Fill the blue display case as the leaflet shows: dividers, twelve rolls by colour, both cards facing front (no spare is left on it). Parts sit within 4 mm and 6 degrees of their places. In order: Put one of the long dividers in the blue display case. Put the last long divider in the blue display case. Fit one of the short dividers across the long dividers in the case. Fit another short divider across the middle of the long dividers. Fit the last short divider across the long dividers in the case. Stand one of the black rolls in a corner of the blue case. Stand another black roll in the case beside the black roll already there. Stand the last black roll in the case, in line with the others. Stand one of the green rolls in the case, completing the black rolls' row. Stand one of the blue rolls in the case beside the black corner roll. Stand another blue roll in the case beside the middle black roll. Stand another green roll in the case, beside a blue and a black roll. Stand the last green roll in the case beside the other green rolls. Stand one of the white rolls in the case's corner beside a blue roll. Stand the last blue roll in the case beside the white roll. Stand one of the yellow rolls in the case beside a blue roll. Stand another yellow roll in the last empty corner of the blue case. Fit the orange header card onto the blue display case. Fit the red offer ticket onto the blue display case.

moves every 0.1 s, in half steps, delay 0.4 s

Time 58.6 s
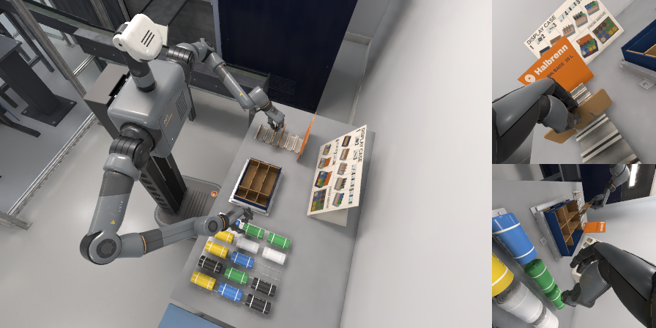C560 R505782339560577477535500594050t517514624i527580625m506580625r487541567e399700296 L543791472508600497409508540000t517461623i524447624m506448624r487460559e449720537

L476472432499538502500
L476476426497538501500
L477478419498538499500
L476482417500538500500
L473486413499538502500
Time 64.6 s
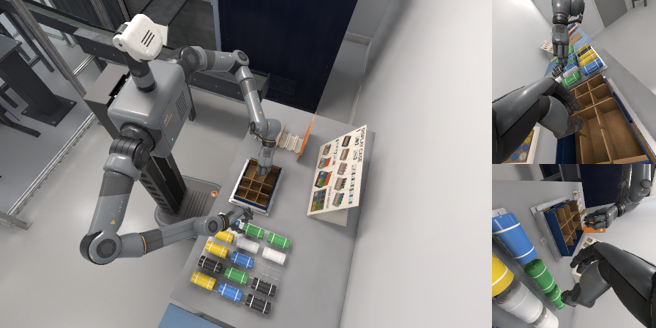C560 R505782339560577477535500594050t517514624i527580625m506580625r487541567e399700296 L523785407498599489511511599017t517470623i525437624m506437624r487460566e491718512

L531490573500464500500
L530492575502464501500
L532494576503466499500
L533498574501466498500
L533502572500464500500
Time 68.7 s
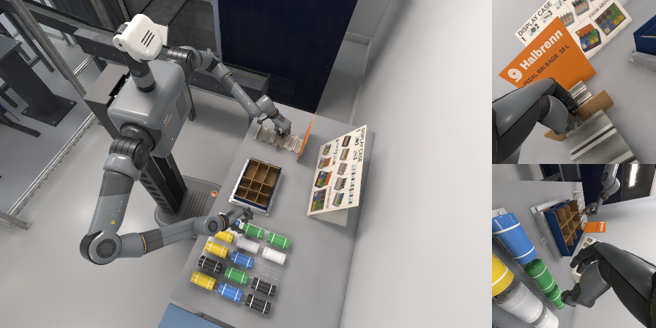C560 R505782339560577477535500594050t517514624i527580625m506580625r487541567e399700296 L553804469508600497408509538002t517465623i524446624m506447624r487460566e456730528

L498456499r500500497
L495448496500504500500t505471486e510462523
L491448490499510502500r500500497e514456525
L488452482499520502500e518448525
L485456474500532500500r500499497
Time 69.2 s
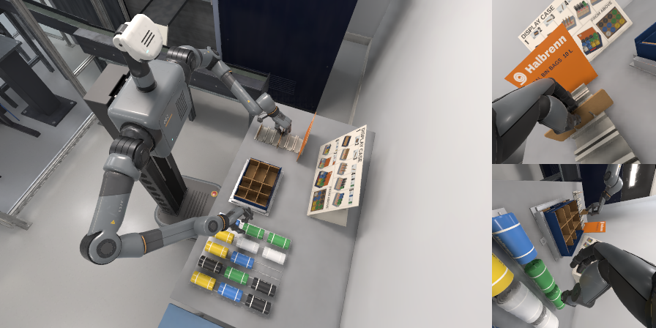C560 R505782339560577477535500594050t517514624i527580625m506580625r487541567e399700296 L553798469508600497408509538000t517461622i524447623m506448624r487460563e456728530

L481460466500538500500
L478464459500538500500
L475468451500538500500r500499498
L472472446499538502500
L470474440499538502500
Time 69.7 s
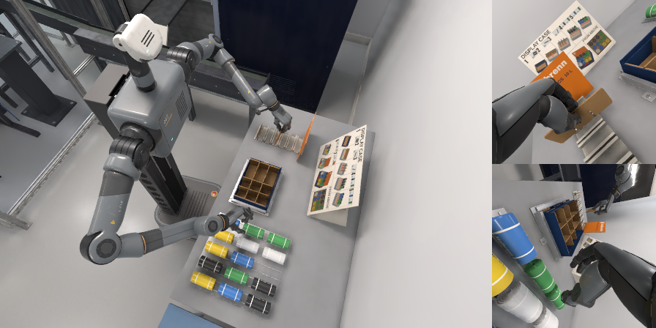C560 R505782339560577477535500594050t517514624i527580625m506580625r487541567e399700296 L550785465507600495416509554000t517461623i524447623m506449624r487459559e460716536

L469478438500538500500
L468484435500538500500
L469488433499538502500
L468490431499538502500
L468492431499538502500
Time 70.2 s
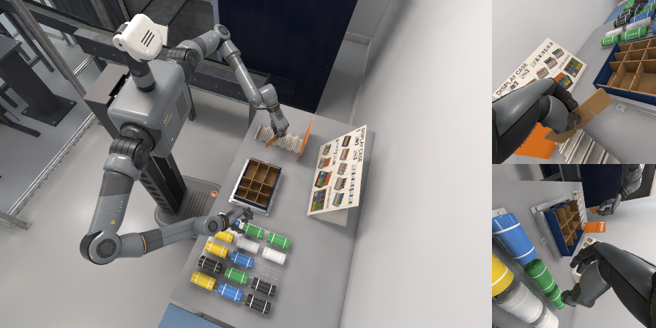C560 R505782339560577477535500594050t517514624i527580625m506580625r487541567e399700296 L542778450505600493441509580000t517461623i524447623m506449624r487458556e469704537

L469496433499538502500
L473500435500538500500
L473504439500538500500
L474506442500536500500
L476508447498536499500m500516490r500499500
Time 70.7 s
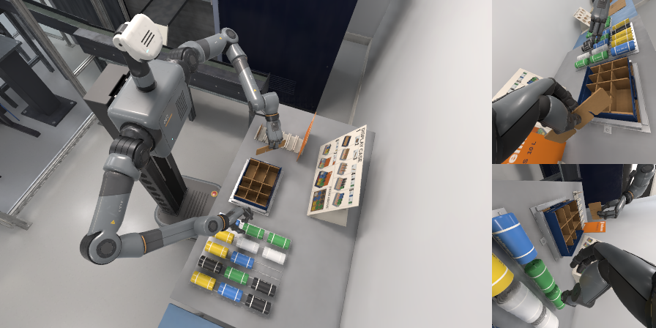C560 R505782339560577477535500594050t517514624i527580625m506580625r487541567e399700296 L533775431502600492474509596000t517461623i524447623m506449624r487458556e479704532

L479512455499538502500
L484514461499538502500
L487516469500536500500
L489520478500530500500
L493522486500524500500
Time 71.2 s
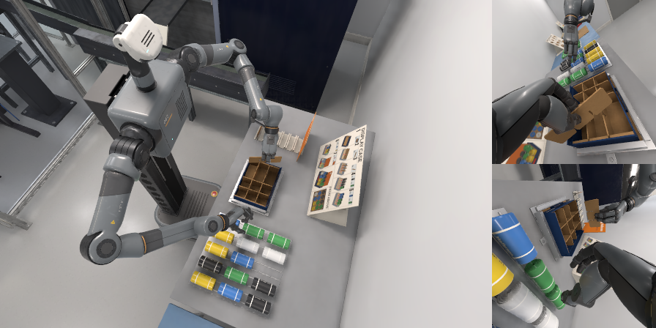C560 R505782339560577477535500594050t517514624i527580625m506580625r487541567e399700296 L526777416499600491509509599000t517461623i524447623m506449624r486457556e488710521

L496522494500514500500
L500518500
L501514503
L500508500
hold
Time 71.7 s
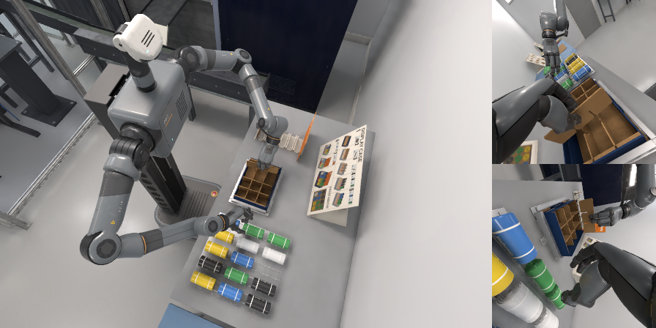C560 R505782339560577477535500594050t517514624i527580625m506580625r487541567e399700296 L523782409497600492537509592000t517461623i524447623m506449624r486457556e495715510

hold
L500500500
hold
hold
L499506502496508498500
L497512503494514498500
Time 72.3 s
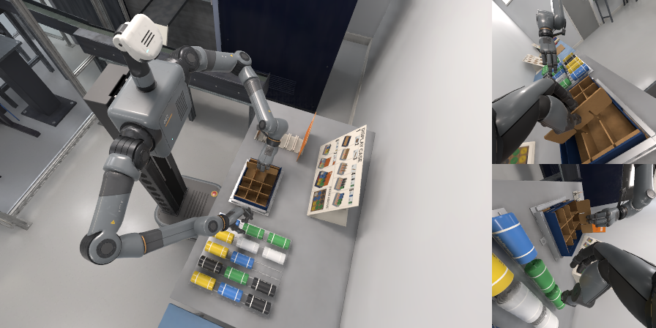C560 R505782339560577477535500594050t517514624i527580625m506580625r487541567e399700296 L523785409497600492537509592000t517461623i524447623m506449624r486457556e495716509

L497514501496510498500
L500514500498504499500
L500520500
L499526502
L500536500
L500546500e499514487
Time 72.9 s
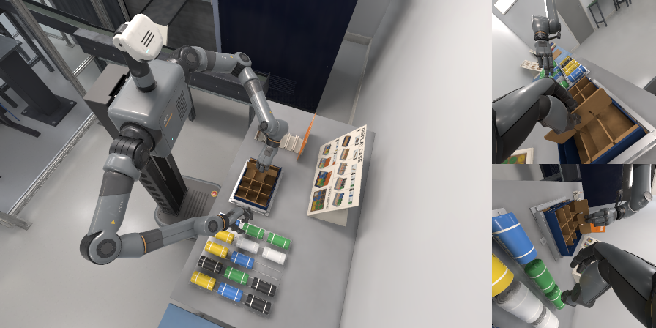C560 R505782339560577477535500594050t517514624i527580625m506580625r487541567e399700296 L523787409497599489544511589000t517461623i524447623m506449624r486457556e494718508

L500546500
L500540500t503478491i499510496m500513493
L500530500t501492498i500503499m500504498
L499518502t500501500i500499500m500499500
L499508502t500501500i500499500m500499500
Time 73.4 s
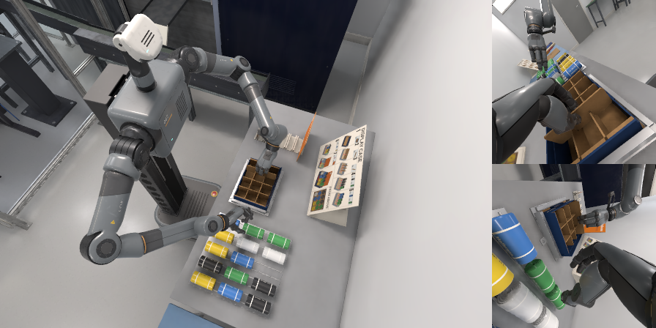C560 R505782339560577477535500594050t517514624i527580625m506580625r487541567e399700296 L523797409497599489544511589000t517461623i524447623m506449624r486457556e494721506

Lt500501500i500498500m500498500
Lt500502500i500498500m500498500
Lt500505500i501494500m500492500r500501502
L500500500t500507500i501493500m500491500r500501505
Lt500504500r500501505
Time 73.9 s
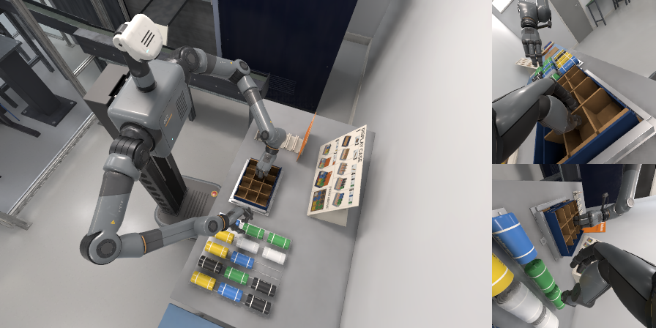C560 R505782339560577477535500594050t517514624i527580625m506580625r487541567e399700296 L523803409497599489544511589001t517464623i524445624m506447624r486457556e493724504

R495500496 Lr500501505
R472500480 L500502500r500501505
R447502461 Lr500501504
R431506448 L498498499r500501503
R424508443 L498488499
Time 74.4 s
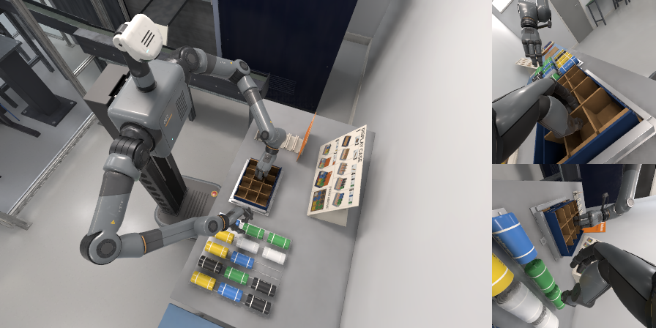C560 R504782339560577477535500594050t517514624i527580625m506580625r487541567e399700296 L523803409497599489544511589015t517469623i525438624m506438624r487458561e493724504

R420510442 L500468500r500500501
R421512440 L499452502t500502500i500498500m500498500
R423514440 L500450506498494499500
R424516443498498499500 L499456513496488500500
R427518446 L498462525493480501500
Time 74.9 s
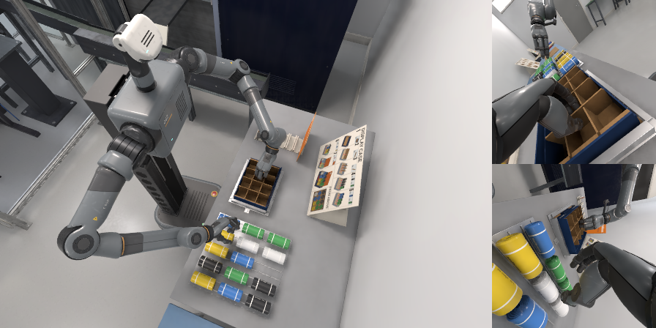C560 R488783327560577478535499594050t517514624i527580625m506580625r487541567e385695299 L523801409497599489544511589016t517469623i525437624m506437624r487460566e493724504

R434520449 L498466538489472500500
R444522458499500502500 L496468546489468500500e461468568
R453522466 L495472554489468500500
R467524476 L495476561489468500500
R478528485 L494480562488468502500
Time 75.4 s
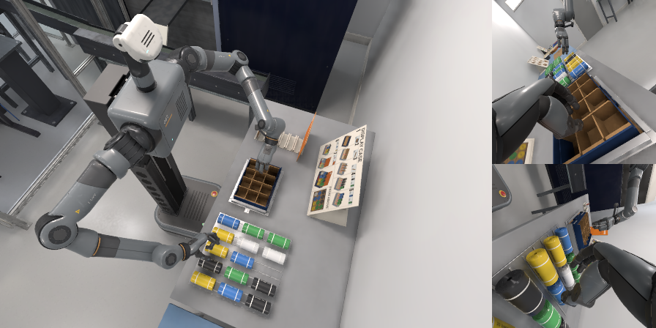C560 R468787311561576478534500594050t517514624i527580625m506580625r487541567e370690305 L523789413499599485533515593020t517471623i525435624m506435624r487460566e491719512

R490526492 L495484565487468501500
R499520497 L494486567487468499500
R500514500 L494490567489468500500
R499508502 L494494567488468502500
L495498561489470500500
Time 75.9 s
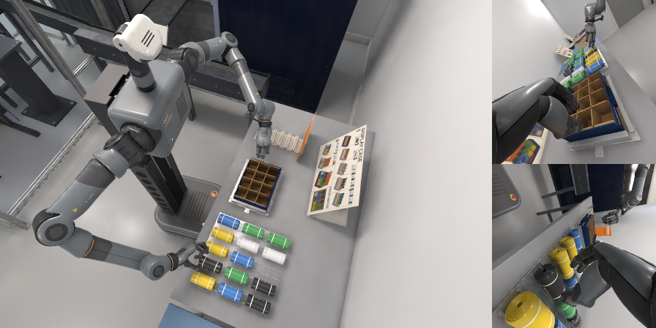C560 R459794304561577478534500594050t517514624i527580625m506580625r487541567e366691308 L522781428505597475503525597020t517471623i525435624m506435624r487460566e478709531

L495500554489470500500
R501500498 L496504548489468500500
L497508540489468500500
L498510527491474501500
L497512518493480501500
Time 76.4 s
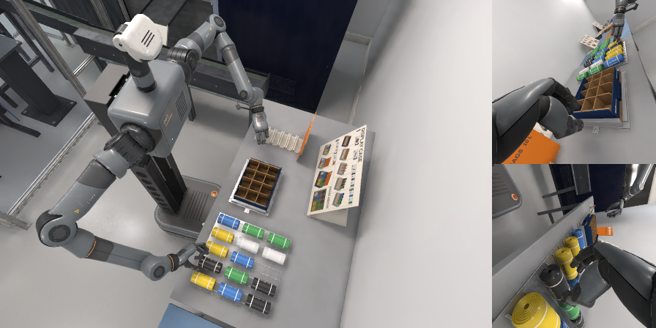C560 R458796304560577478534500594050t517514624i527580625m506580625r487541567e367694308 L520779446514593467475535590020t517471623i525435624m506435624r487460566e464695541

L499516508496490500500
L499520502
L500516500
L501508503
hold
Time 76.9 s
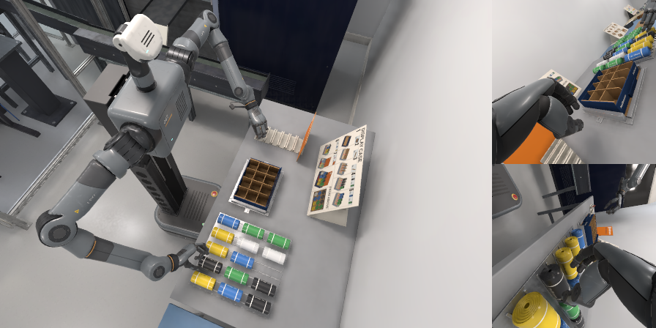C560 R458796304560577478534500594050t517514624i527580625m506580625r487541567e367694308 L520781454521591464453542578020t517471623i525435624m506435624r487460566e456692544

L500502500
hold
hold
R500514504 L500500500500498500500
R500530506500498500500
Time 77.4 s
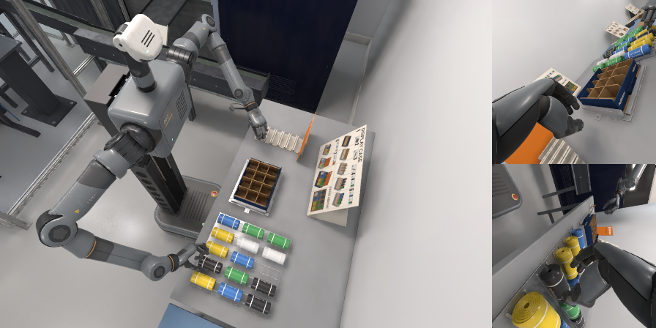C560 R458797304560577478534500594050t517514624i527580625m506580625r487541567e367694308 L520784454522590463453543578020t517471623i525435624m506435624r487460566e453697544

R498538504 L500498500
R497538501
R497532501
R500524500t500501500i500498500m500498500
R500516500t500505500
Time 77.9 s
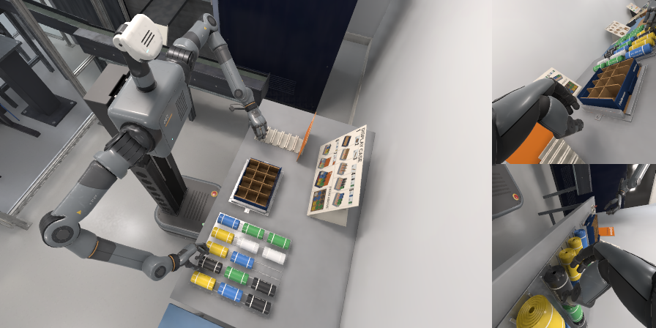C560 R458801305561577479533500594050t517514624i527580625m506580625r487541567e367697308 L520784454522590463453543577020t517471623i525435624m506435624r487460566e455696544

R500510500t500502500m500498500
R500508500t500505500i500495500m500495500
R499508502t500499500
Rt500502500i500499500m500499500
Rt501515497i500495499m500496498r500500498
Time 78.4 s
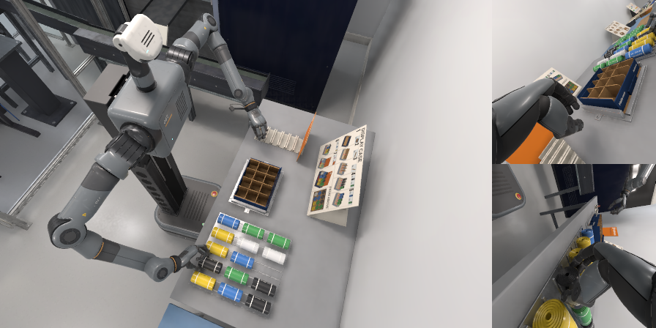C560 R458808305561576479533500594046t517516624i526579625m506578625r487541567e369704309 L520784454522590464453543577020t517471623i525435624m506435624r487460566e454695544

Rt502529493i499490498m500491497r500500497
Rt503535490i499485497m500487496
Rt504530491i499486497r500500497
Rt504529492i499485497m500485496r500500497e511488489
R501502503t504527493m500486496e525470476 L500500500
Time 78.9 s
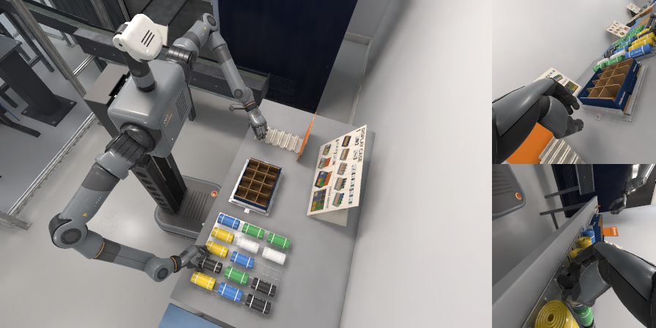C560 R458808305561576479533500594042t516517624i526576625m506575624r487541566e369704309 L520784454522590463453543577020t517471623i525435624m506435624r487460566e454696544

Rt504525494i499487498m500488497r500500497e530468473
Rt503522495i499489498m500490497e529472477
Rt503520496i499490499m500491498r500500497e531472478
Rt503518497i499491499m500492498r500501497e532472479
R501502503t503517497i499492499e537472478
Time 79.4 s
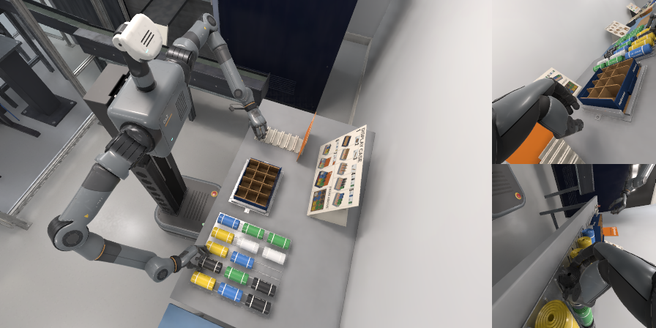C560 R458808305561576479533500594040t516519623i526576624m506575624r487541561e372702306 L520784454522590463453543577020t517471623i525435624m506435624r487460566e454695544

Re538474481
R499496502t503528493i499487498m500488497r500501500
R499488502t504535490i499484497m500485496r500501500
R501472503503502499500i499483496m500485495
R502454505508506497500i499482496m500483495e509454493
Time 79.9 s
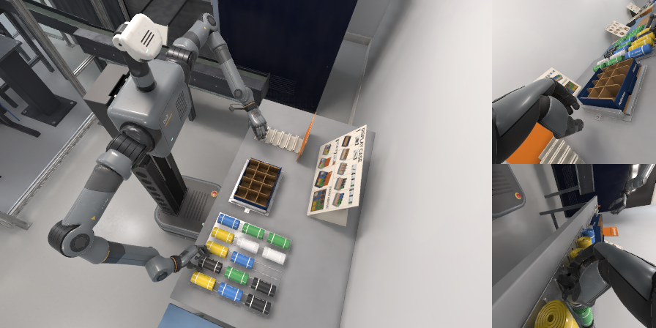C560 R458808305561576478534500594041t517517624i526576625m506574624r487542557e380694300 L520784454522590463453543577020t517471623i525435624m506435624r487460566e454695544

R505448509516512493500t503526493i499486497m500487496r500501499
R509450515523518490500t503528493i499485497
R513452521527520487500t503531491i499484497m500485495r500500499
R516454524528520485500t504535489i499482496m500483494
R518456529528520485500
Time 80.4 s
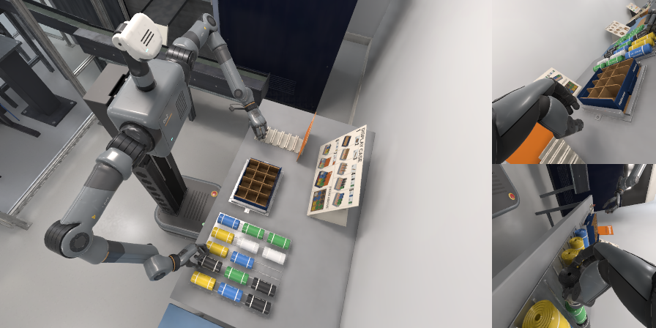C560 R459801306561576480537495593040t517519624i526576625m506574625r486543557e384686298 L520784454522590464453543577020t517471623i525435624m506435624r487460566e454696544

R522458535526520483500
R525460538526520483500
R528460542528520483500
R531462547528520483500
R533464550528518483500
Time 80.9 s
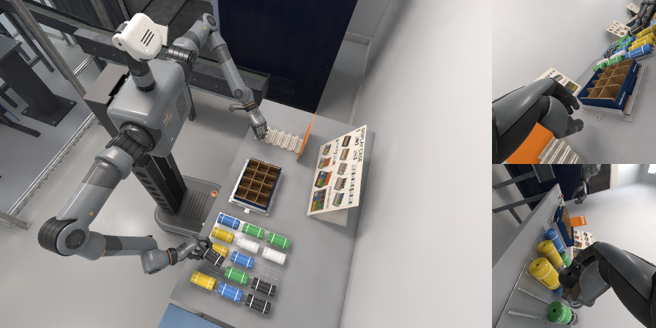C560 R463788312567573487551467579040t517519624i526576625m506574625r486543556e384679299 L520784454522590464453543577020t517471623i525435624m506435624r487460566e454696544

R533468552528518483500
R536468556528516483500
R539470559529516486500e479552513
R540472562531516487500
R541472564531514487500
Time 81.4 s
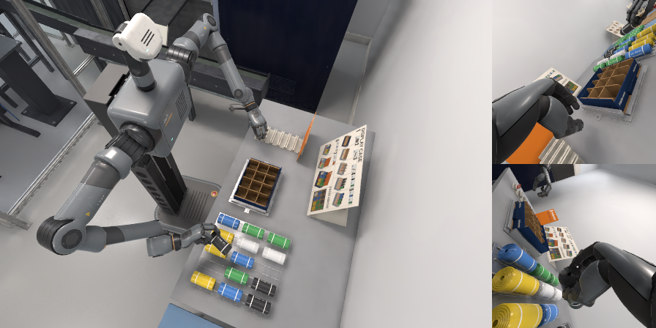C560 R472778325575565492557441556040t517519624i526576625m506574625r486543556e380682300 L520784454522590464453543577020t517471623i525435624m506435624r487460566e454696544

R543474565531514487500
R545478566532514489500
R545480566534512490500
R544482567534512490500
R546482566533512492500e511584543
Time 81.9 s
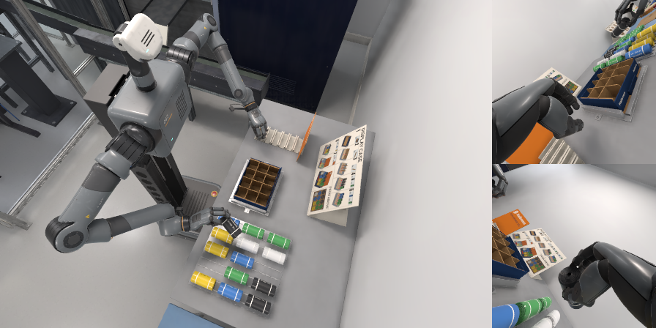C560 R483770342582557497555421527040t517519624i526576625m506574625r486543556e373698304 L520784454522590464453543577020t517471623i525435624m506435624r487460566e454695544

R546484568535510495500e520582547
R546486568535510495500e524580553
R546488566536510495500
R546490566536510497500
R546492566534510501500
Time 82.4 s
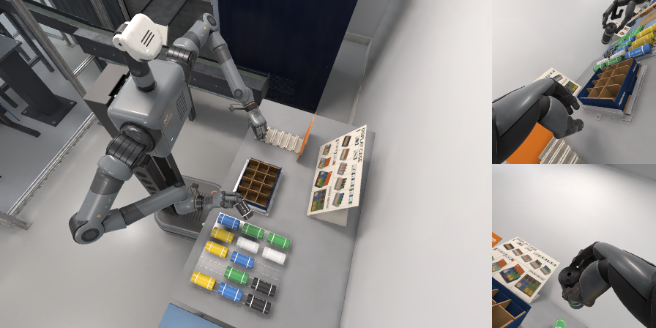C560 R496765360587549504549413493040t517519624i526576625m506574624r486543556e372722316 L520784454522591464453543577020t517471623i525435624m506435624r487460566e454695544

R545494564535510504500
R544496561535512504500
R543498559534512507500
R541500558533512509500
R540502555534512512500
